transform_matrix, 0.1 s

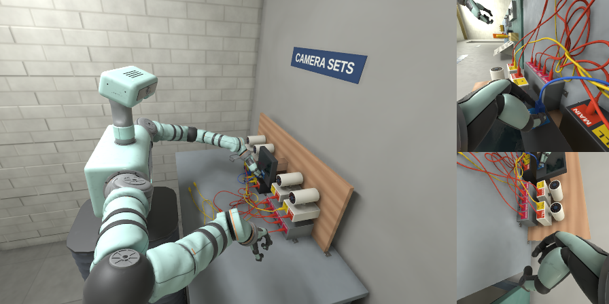R 422 -361 193, 31 -37 -87, 77 64 0, 11, tips 14 22 91, 15 56 92, 5 36 62. L 608 113 139, 69 0 -73, 2 100 1, 8, tips 17 -27 103, 13 -57 106, 6 -38 52. Base. Camera 174 -728 779, 25 84 -48, 96 -26 5
right matrix: -0.562 0.766 0.312 0.422 0.669 0.642 -0.374 -0.361 -0.487 -0.002 -0.873 0.193; gripper: 0.011; thumb: 0.014 0.022 0.091; index: 0.015 0.056 0.092; middle: 0.005 0.036 0.062
left matrix: -0.727 0.021 0.686 0.608 0.024 1.000 -0.005 0.113 -0.686 0.013 -0.727 0.139; gripper: 0.008; thumb: 0.017 -0.027 0.103; index: 0.013 -0.057 0.106; middle: 0.006 -0.038 0.052
base: 0.000 0.000 0.000

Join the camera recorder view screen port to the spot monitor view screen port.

right matrix: -0.562 0.766 0.312 0.422 0.668 0.643 -0.374 -0.361 -0.487 -0.002 -0.873 0.193; thumb: 0.015 0.023 0.091; middle: 0.005 0.037 0.061
left matrix: -0.727 0.019 0.687 0.600 0.022 1.000 -0.004 0.113 -0.686 0.012 -0.727 0.152; gripper: 0.013; thumb: 0.016 -0.021 0.103; index: 0.013 -0.061 0.106; middle: 0.006 -0.038 0.054
